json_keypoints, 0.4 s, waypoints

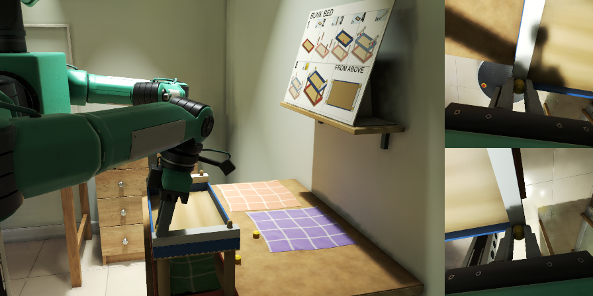R 375 -360 195, -25 0 -97, 0 -100 0, 18. L 372 -48 192, 1 0 -100, 1 -100 0, 18. Base. Camera 346 -995 518, 21 94 -26, 98 -22 0
{"right": {"points": [405.7, -360.0, 310.6, 375.2, -341.5, 194.5, 375.3, -379.2, 194.6]}, "left": {"points": [371.3, -48.2, 311.6, 372.5, -67.2, 191.6, 372.2, -29.4, 191.6]}, "base": [0.0, 0.0, 0.000]}

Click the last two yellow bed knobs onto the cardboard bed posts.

{"right": {"points": [405.4, -360.0, 310.2, 374.7, -333.4, 194.1, 374.8, -387.1, 194.2]}, "left": {"points": [371.7, -48.0, 310.8, 372.8, -74.9, 190.9, 372.3, -21.2, 190.8]}}
